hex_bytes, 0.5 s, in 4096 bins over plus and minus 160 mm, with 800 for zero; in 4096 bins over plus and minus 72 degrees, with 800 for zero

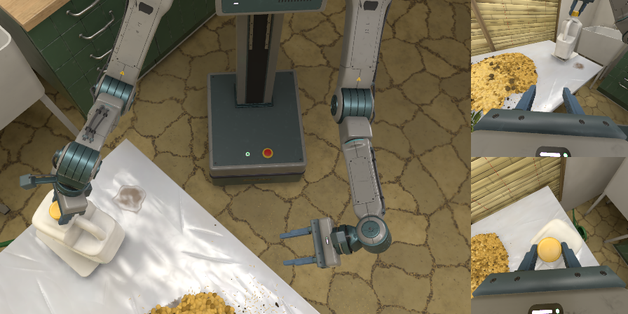R -410 958 256, -47 85 -23, -41 3 91, 46. L 124 1046 179, -90 42 -8, -9 0 100, 54. Camera 1267, 0 93 38, 100 0 0

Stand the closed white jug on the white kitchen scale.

99798A94D7D57E281EAA5800800800800800800821
